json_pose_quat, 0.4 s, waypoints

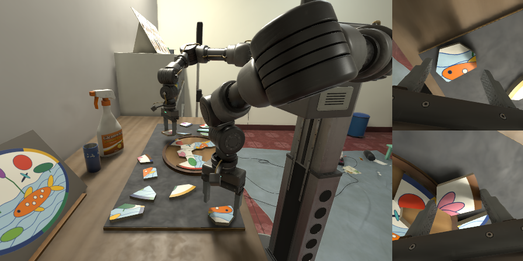R 486 -363 72, 0 -1 -100, 40 -92 0, 74. L 408 229 56, 0 0 -100, 67 -75 0, 84. Camera 596 669 449, -23 -91 -34, -97 23 2
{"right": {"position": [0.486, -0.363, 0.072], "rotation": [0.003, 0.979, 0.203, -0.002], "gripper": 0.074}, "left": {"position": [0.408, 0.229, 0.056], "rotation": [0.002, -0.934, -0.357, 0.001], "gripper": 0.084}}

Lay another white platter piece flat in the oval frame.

{"right": {"position": [0.484, -0.237, 0.073], "rotation": [0.001, 0.842, 0.539, -0.002], "gripper": 0.066}}
